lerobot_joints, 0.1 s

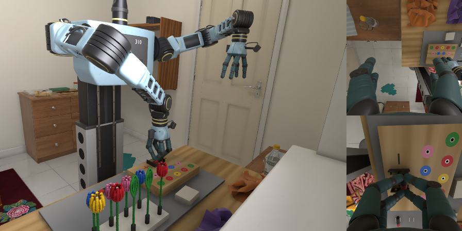R joints 89 7 -125 109 -105 56 -73, 300 8 79, 0 3 -100, 100 -1 0, 0, tips 19 -8 127, 19 6 128, -19 5 127, -19 -4 127. L joints 135 67 -118 108 -70 98 -52, 427 315 406, 0 0 -100, 0 -100 0, 112, tips 19 66 131, 19 -66 131, -19 -66 131, -19 66 131. Torso joints 785. Base. Camera 825 -554 465, -61 74 -27, 76 65 7
{"right_j1.pos": 88.6, "right_j2.pos": 7.3, "right_j3.pos": -125.2, "right_j4.pos": 109.2, "right_j5.pos": -105.3, "right_j6.pos": 56.0, "right_j7.pos": -72.7, "right_grip.pos": 0, "right_thumb_x.pos": 18.8, "right_thumb_y.pos": -8.3, "right_thumb_z.pos": 126.6, "right_index_x.pos": 18.6, "right_index_y.pos": 6.0, "right_index_z.pos": 127.5, "right_middle_x.pos": -18.6, "right_middle_y.pos": 4.9, "right_middle_z.pos": 127.1, "right_ring_x.pos": -18.6, "right_ring_y.pos": -4.2, "right_ring_z.pos": 127.3, "left_j1.pos": 134.7, "left_j2.pos": 66.7, "left_j3.pos": -118.3, "left_j4.pos": 107.7, "left_j5.pos": -70.2, "left_j6.pos": 97.9, "left_j7.pos": -51.9, "left_grip.pos": 100, "left_thumb_x.pos": 18.6, "left_thumb_y.pos": 66.1, "left_thumb_z.pos": 131.0, "left_index_x.pos": 18.6, "left_index_y.pos": -66.1, "left_index_z.pos": 131.0, "left_middle_x.pos": -18.6, "left_middle_y.pos": -66.1, "left_middle_z.pos": 131.0, "left_ring_x.pos": -18.6, "left_ring_y.pos": 66.1, "left_ring_z.pos": 131.0, "t1.pos": 784.9, "forward.pos": 0.0, "left.pos": 0.0, "turn_left.pos": 0.0}

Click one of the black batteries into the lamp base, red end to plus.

{"right_j1.pos": 89.0, "right_j2.pos": 7.2, "right_j3.pos": -125.0, "right_j4.pos": 109.5, "right_j5.pos": -104.9, "right_j6.pos": 56.5, "right_j7.pos": -72.5, "right_grip.pos": 0, "right_thumb_x.pos": 18.8, "right_thumb_y.pos": 14.2, "right_thumb_z.pos": 113.2, "right_index_x.pos": 18.6, "right_index_y.pos": -28.6, "right_index_z.pos": 98.4, "right_middle_x.pos": -18.6, "right_middle_y.pos": -29.1, "right_middle_z.pos": 98.6, "right_ring_x.pos": -18.6, "right_ring_y.pos": 29.7, "right_ring_z.pos": 98.2, "left_j1.pos": 134.7, "left_j2.pos": 66.7, "left_j3.pos": -118.3, "left_j4.pos": 107.6, "left_j5.pos": -70.2, "left_j6.pos": 97.8, "left_j7.pos": -51.9, "left_grip.pos": 100, "left_thumb_x.pos": 18.6, "left_thumb_y.pos": 66.1, "left_thumb_z.pos": 131.0, "left_index_x.pos": 18.6, "left_index_y.pos": -66.1, "left_index_z.pos": 131.0, "left_middle_x.pos": -18.6, "left_middle_y.pos": -66.1, "left_middle_z.pos": 131.0, "left_ring_x.pos": -18.6, "left_ring_y.pos": 66.1, "left_ring_z.pos": 131.0, "t1.pos": 785.1, "forward.pos": 0.0, "left.pos": 0.0, "turn_left.pos": 0.0}
